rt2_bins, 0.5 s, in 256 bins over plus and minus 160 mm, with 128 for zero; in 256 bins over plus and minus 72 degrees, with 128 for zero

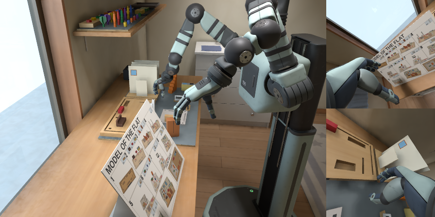R 459 -393 840, 0 -1 -100, 53 -85 1, 41, tips 12 13 104, 20 67 105, 5 67 105, -8 34 55. L 433 356 1105, 0 0 -100, -100 0 0, 81, tips 13 10 103, 18 -89 104, 3 -89 105, -11 -90 102. Base. Camera 588 978 1458, -10 -88 -46, -99 11 -1

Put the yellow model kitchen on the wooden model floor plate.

0 120 125 129 128 127 125 123 128 128 128 128 128 128 128 128 128 128 128 128 128 128 128 128 128 128 0 128 128 128 128 128 128 128 128 128 128 128 128 128 128 128
